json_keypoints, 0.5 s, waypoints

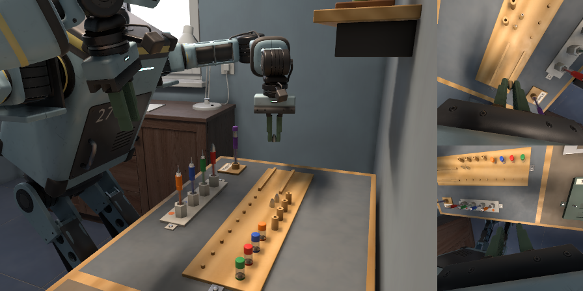R 357 -278 283, 0 25 -97, 24 -94 -24, 26. L 502 172 143, 1 1 -100, -97 -23 -1, 12. Base. Camera 742 -757 414, -39 87 -30, 92 40 -2
{"right": {"points": [357.1, -307.7, 399.6, 351.7, -256.6, 288.8, 362.9, -299.9, 277.8]}, "left": {"points": [500.8, 171.3, 262.6, 485.9, 168.1, 142.5, 517.6, 175.6, 142.8]}, "base": [0.0, 0.0, 0.000]}

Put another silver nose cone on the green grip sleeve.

{"right": {"points": [357.2, -307.8, 398.8, 351.7, -256.7, 288.0, 362.9, -300.0, 277.0]}, "left": {"points": [428.1, 105.1, 296.7, 421.6, 98.1, 176.6, 435.0, 113.0, 176.7]}}
